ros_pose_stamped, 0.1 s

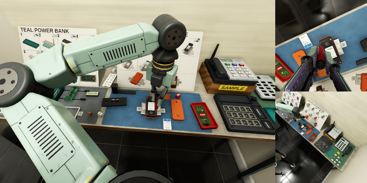R 580 -48 944, 0 -1 -100, 43 90 0, 13. Base. Head 4 45. Camera 237 5 1322, 70 5 -71, 6 -100 0
pose: {position: {x: 0.5795, y: -0.0482, z: 0.9440}, orientation: {x: 0.222, y: 0.975, z: -0.002, w: 0.003}}
gripper: {position: 0.0130}
base: {forward: 0.0000, left: 0.0000, turn_left: 0.000}
head: {pan: 0.065, tilt: 0.790}

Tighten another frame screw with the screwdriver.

pose: {position: {x: 0.5794, y: -0.0484, z: 0.9410}, orientation: {x: 0.471, y: 0.882, z: 0.001, w: 0.001}}
gripper: {position: 0.0000}
base: {forward: 0.0000, left: -0.0002, turn_left: 0.000}
